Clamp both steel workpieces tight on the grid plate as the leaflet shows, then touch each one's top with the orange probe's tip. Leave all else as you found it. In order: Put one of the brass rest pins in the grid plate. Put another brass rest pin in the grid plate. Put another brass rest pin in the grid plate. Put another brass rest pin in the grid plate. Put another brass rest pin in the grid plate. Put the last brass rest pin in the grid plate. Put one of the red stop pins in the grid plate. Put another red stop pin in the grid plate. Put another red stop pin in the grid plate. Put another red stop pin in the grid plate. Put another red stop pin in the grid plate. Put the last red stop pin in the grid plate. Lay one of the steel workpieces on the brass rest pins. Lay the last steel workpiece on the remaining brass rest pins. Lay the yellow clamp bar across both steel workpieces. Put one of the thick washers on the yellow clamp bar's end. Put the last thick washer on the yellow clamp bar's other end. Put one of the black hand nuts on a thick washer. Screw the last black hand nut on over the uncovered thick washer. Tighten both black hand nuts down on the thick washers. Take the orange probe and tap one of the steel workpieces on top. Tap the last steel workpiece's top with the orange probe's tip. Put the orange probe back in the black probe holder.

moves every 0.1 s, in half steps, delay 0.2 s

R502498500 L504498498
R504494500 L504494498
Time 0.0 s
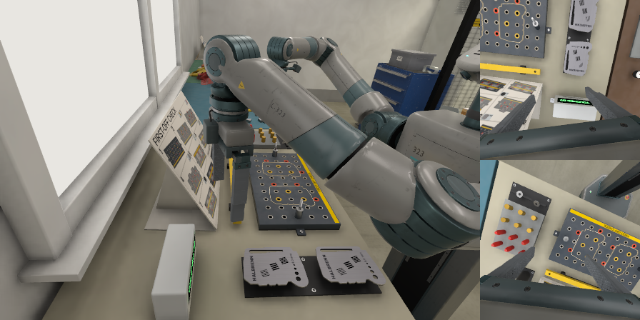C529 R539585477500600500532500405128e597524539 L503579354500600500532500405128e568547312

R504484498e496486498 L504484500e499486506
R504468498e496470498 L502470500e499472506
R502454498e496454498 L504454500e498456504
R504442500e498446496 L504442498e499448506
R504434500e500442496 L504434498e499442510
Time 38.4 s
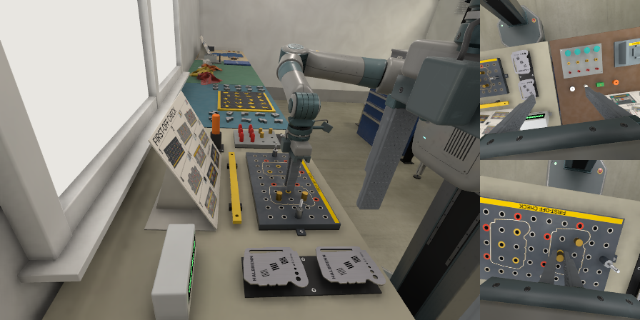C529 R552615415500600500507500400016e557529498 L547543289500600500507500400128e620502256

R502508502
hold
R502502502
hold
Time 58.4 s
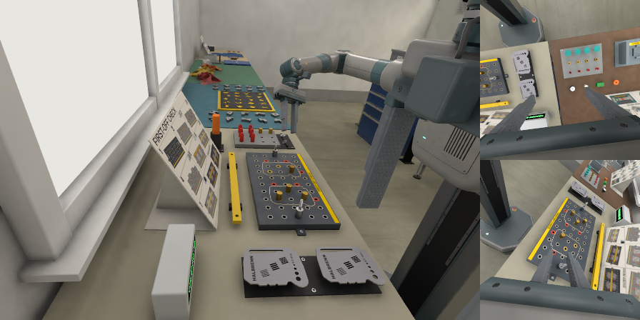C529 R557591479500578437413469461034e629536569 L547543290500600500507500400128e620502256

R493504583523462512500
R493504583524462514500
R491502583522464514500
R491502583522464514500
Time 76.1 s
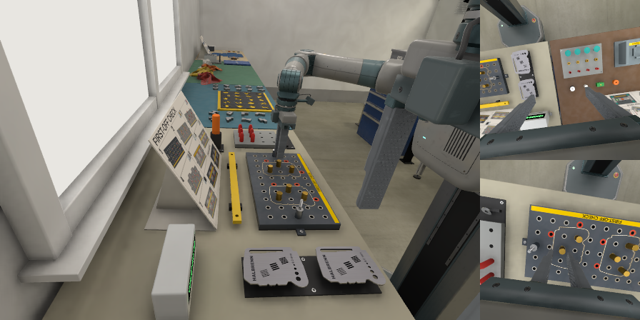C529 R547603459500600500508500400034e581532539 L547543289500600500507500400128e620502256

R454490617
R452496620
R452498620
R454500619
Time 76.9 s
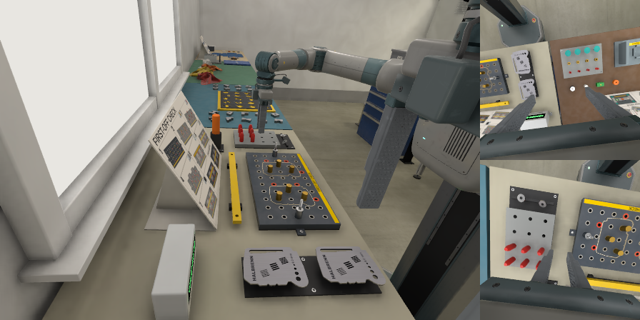C529 R530600499501600499508499400034e597533553 L547543290500600500507500400128e620502256

R491576527
R499564510
R502542502
R502520498
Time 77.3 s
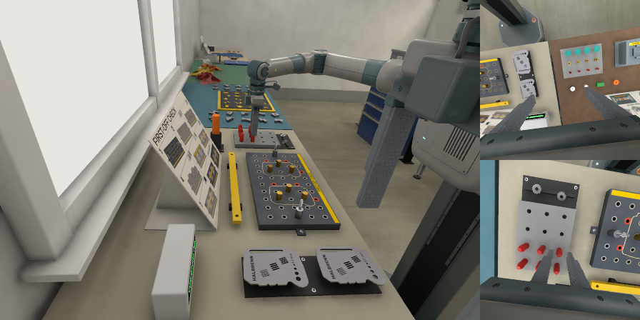C529 R526612509501600500507500400034e598537554 L546543290500600500507500400128e620502256

hold
hold
hold
R502498500
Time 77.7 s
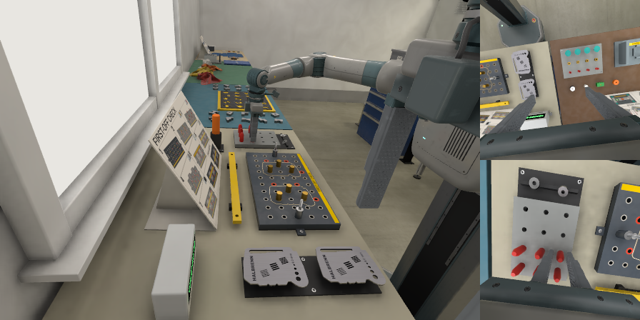C529 R526616509500600500507500400034e598538554 L547543290500600500507500400128e620502256

hold
R502498500500500500465
hold
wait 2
R502488500
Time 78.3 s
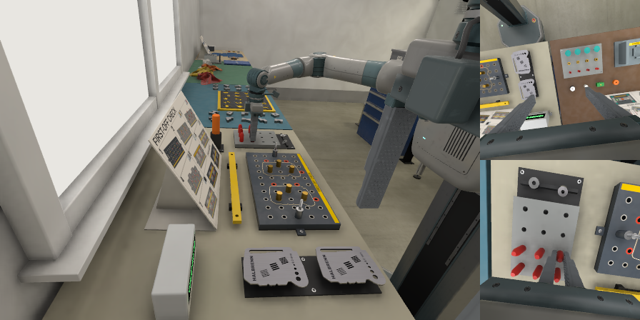C529 R526616509500600500507500400017e598538554 L547543290500600500507500400128e620502256

R502470500
R502446500
R504424498
R508408483
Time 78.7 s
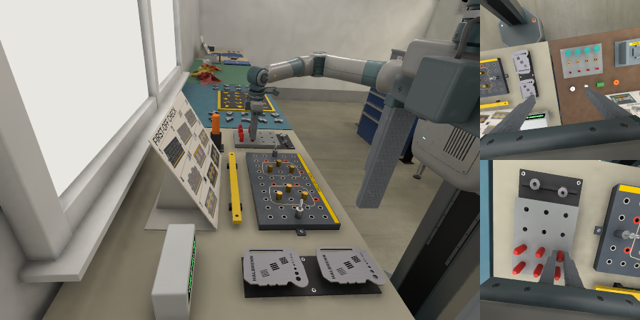C529 R526612509500600500507500400017e598537554 L547543290500600500507500400128e620502256

R520402462e491462493
R531416432e482462486
R543444407
R551472390
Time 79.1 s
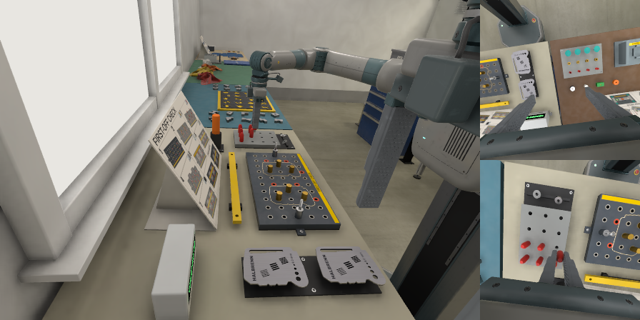C529 R528596503499600500507500400017e597531553 L547543290500600500507500400128e620502256

R554486384
R556496382
R556498382
R556500382
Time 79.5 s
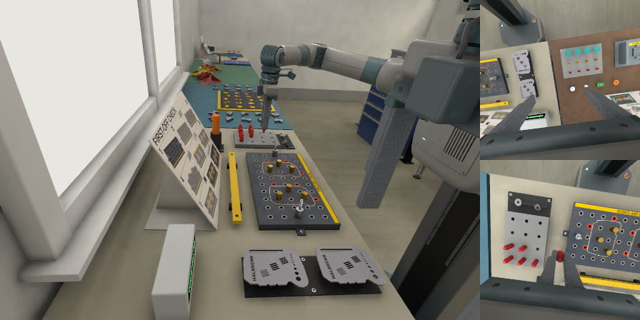C529 R537592483500600501507501400017e591529548 L547543290500600500507500400128e620503256

R556498382e442490446
R556498382e439490440
R554498382e437490432
R556500382e433492421
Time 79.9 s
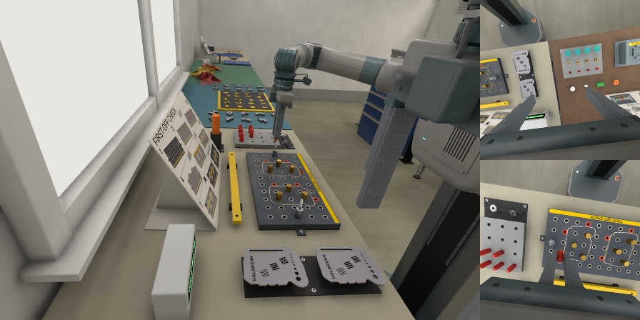C529 R547592462500600501507501400017e581527539 L547543290500600500507500400128e620502256

R554498382e435488416
R556498382
R554498382
R556498382
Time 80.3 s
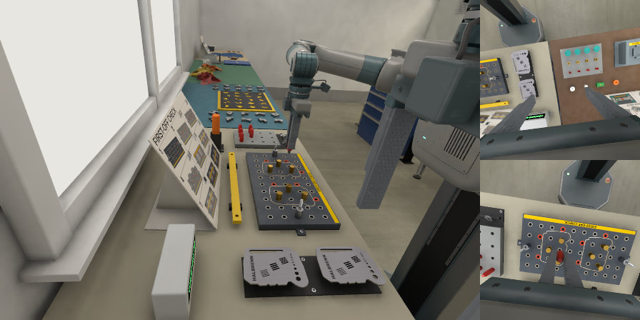C529 R556593441500600501507501400017e570525524 L547544289500600500507500400128e620502256

R554500384
R555512388e450502387
R551532394e456516390
R543556413e466532405
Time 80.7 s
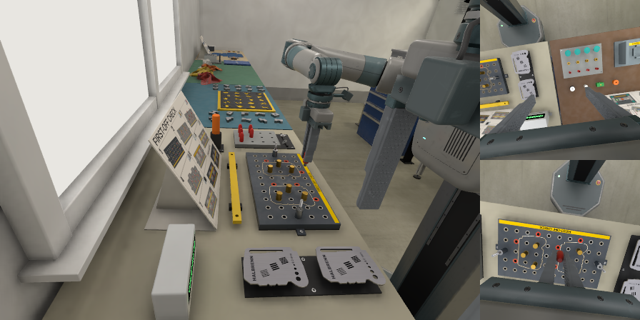C529 R566593419500600501507501400017e559524503 L547543289500600500507500400128e620502256

R528576443e477550438
R515576472
R507564491
R504540500
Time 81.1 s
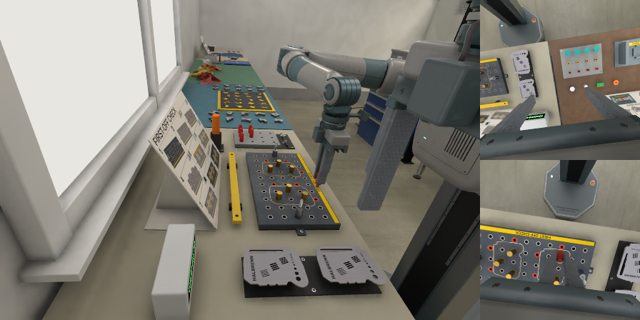C529 R572605407501600501507501400017e555531490 L547544289500600500507500400128e620502256

R502520502
hold
hold
R502498502
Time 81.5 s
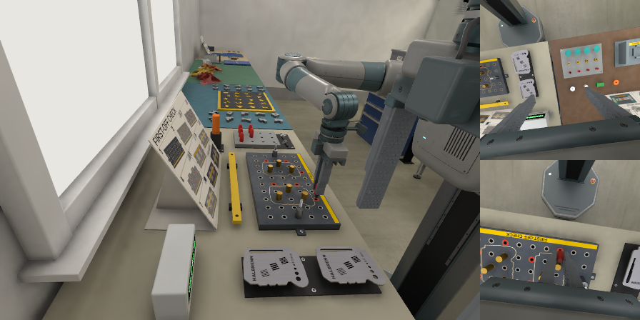C529 R572611407500600500507500400017e554535489 L547543289500600500507500400128e620502256

hold
R502500502
R502502502
R502506502
R502508502
R502512502
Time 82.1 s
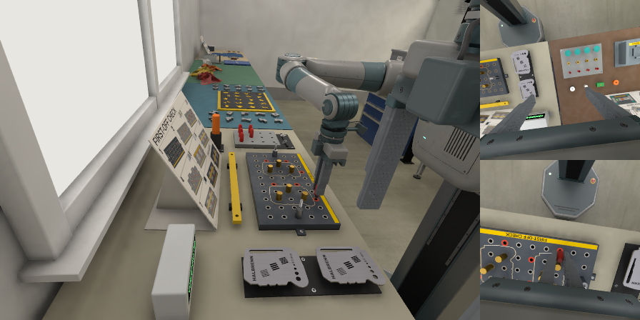C529 R572611407500600500507500400017e554535489 L547543289500600500507500400128e620502256

R502516502
R502518502
R502518502
R502512502
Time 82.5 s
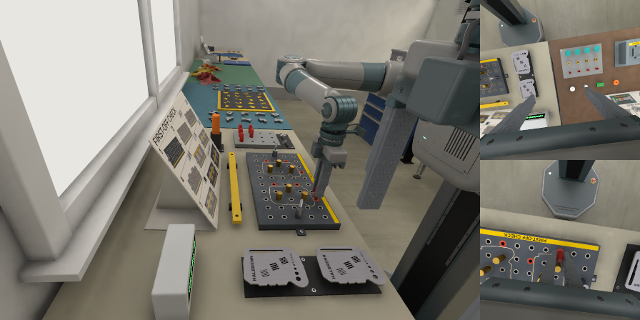C529 R572614407500600500507500400017e554537489 L547543289500600500507500400128e620502256

R502506502
hold
hold
R502500502500500500517
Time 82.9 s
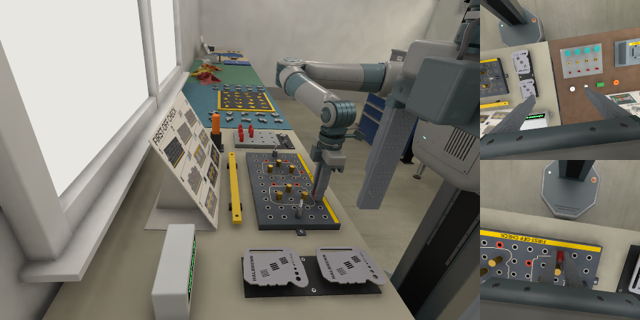C529 R572616407500600500507500400017e554539489 L547543289500600500507500400128e620502256

hold
hold
hold
R502488504
R502468504
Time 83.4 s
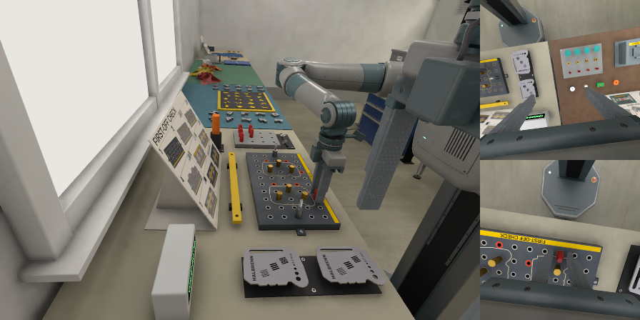C529 R572616407500600500507500400034e554539489 L547543289500600500507500400128e620502256

R495442511
R487418526
R471418553
R455440585e532458593
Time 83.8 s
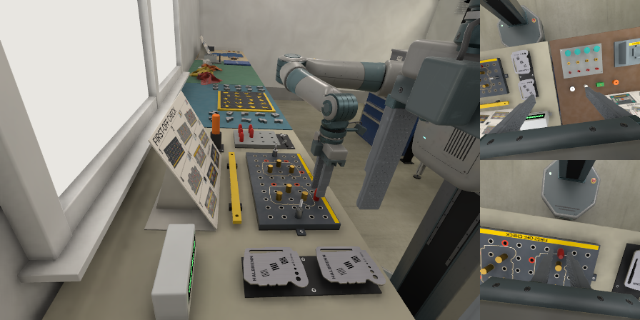C529 R571608408500600500507500400034e555533491 L547543289500600500507500400128e620502256

R441468609
R436486617
R434494620
R434498620
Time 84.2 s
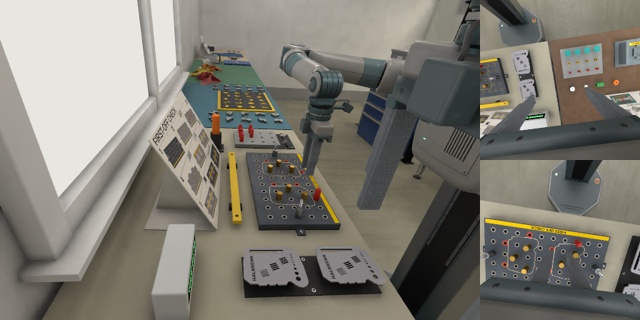C529 R561600425500600500507500400034e562528510 L547543289500600500507500400128e620502256

R434500620e559504598
R434498620
R434498620
R434500622
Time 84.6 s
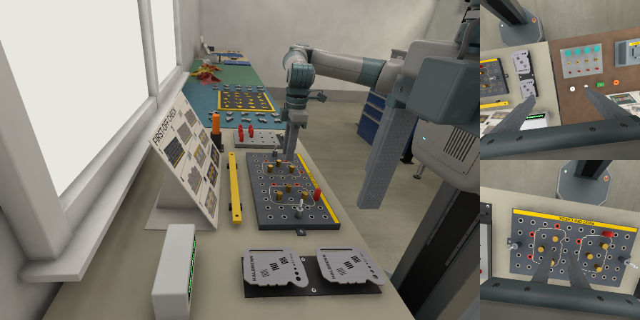C529 R549599446501600500508499400034e572529528 L547543289500600500507500400128e620502256

R434500622
R434500620
R434498618500500502500e541502542
R434498620e534498533
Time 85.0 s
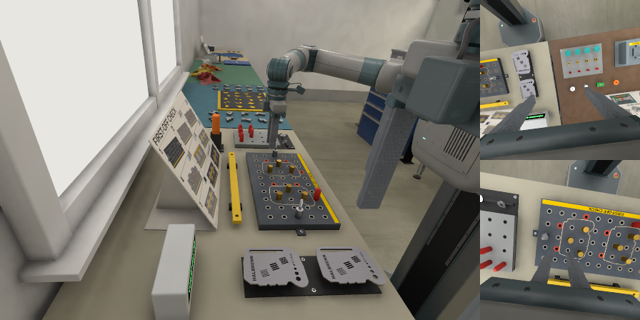C529 R537600467501600500508500400034e582531540 L547543290500600500507500400128e620502256

R434498620
R434498620
R434504618
R436518615
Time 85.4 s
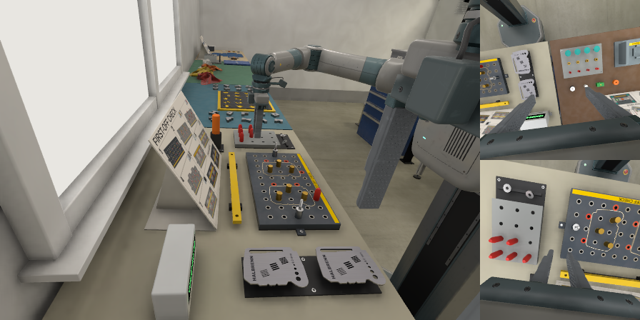C529 R525600488501600499508499400034e588531546 L547543290500600500507500400128e620502256

R446540596
R463566566
R480576536
R494570515
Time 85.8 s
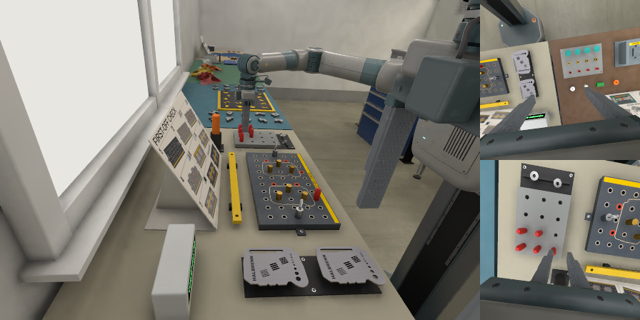C529 R514606506501600499508499400034e589534547 L547543290500600500507500400128e620502256

R500548502e491516493
R502524498
hold
hold
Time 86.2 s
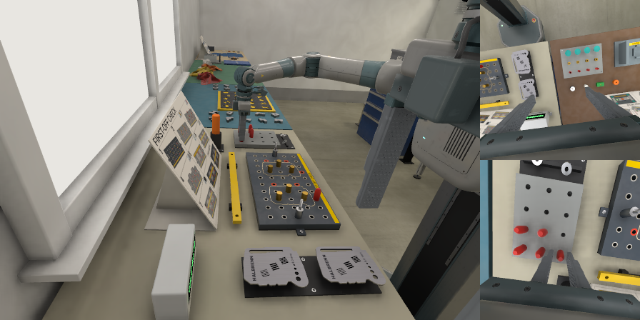C529 R513616508500600500508500400034e589538547 L547543290500600500507500400128e620502256

hold
hold
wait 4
R502498498500500500466
hold
